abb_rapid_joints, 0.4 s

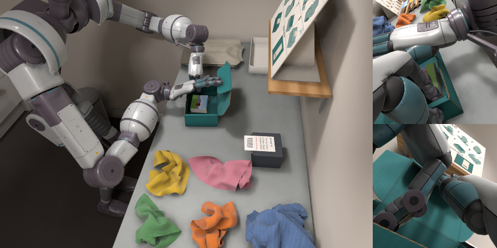R joints 53 21 -79 115 -58 -84 83, 605 104 876, 81 1 -58, 58 -2 81, 34, tips 72 128 91, 37 176 121, 7 188 127. L joints 40 53 -26 121 79 -73 -37, 527 205 862, 0 0 -100, -21 98 0, 4, tips 21 -45 152, 30 -68 154, 6 -70 154. Torso joints 472. Base. Camera 774 -873 1728, -19 68 -71, 98 21 -7
T_ROB_R: MoveAbsJ [52.5,21.3,-79.2,115.1,-57.8,-83.7,83.0], vmax, fine, tool0;
T_ROB_R: g_MoveTo 33.8;
T_ROB_R: Set_thumb [72.4,128.1,91.3];
T_ROB_R: Set_index [37.5,176.0,121.2];
T_ROB_R: Set_middle [6.6,188.4,127.4];
T_ROB_L: MoveAbsJ [40.4,53.4,-25.8,121.4,79.2,-73.4,-37.2], vmax, fine, tool0;
T_ROB_L: g_MoveTo 3.8;
T_ROB_L: Set_thumb [21.3,-44.6,152.4];
T_ROB_L: Set_index [30.1,-67.5,154.2];
T_ROB_L: Set_middle [6.0,-70.0,153.9];
Set_torso [472.2];
Set_base [0.0,0.0,0.0];

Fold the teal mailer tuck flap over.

T_ROB_R: MoveAbsJ [52.2,20.4,-75.5,131.1,-44.4,-95.0,66.2], vmax, fine, tool0;
T_ROB_R: g_MoveTo 32.8;
T_ROB_R: Set_thumb [72.8,128.6,91.3];
T_ROB_R: Set_index [37.1,173.3,123.6];
T_ROB_R: Set_middle [6.6,188.9,126.4];
T_ROB_L: MoveAbsJ [40.0,53.4,-26.0,121.0,79.1,-73.1,-37.6], vmax, fine, tool0;
T_ROB_L: g_MoveTo 0.0;
T_ROB_L: Set_thumb [24.2,-70.3,142.5];
T_ROB_L: Set_index [29.1,-51.0,147.2];
T_ROB_L: Set_middle [6.6,-61.5,150.3];
Set_base [-0.1,0.1,0.0];
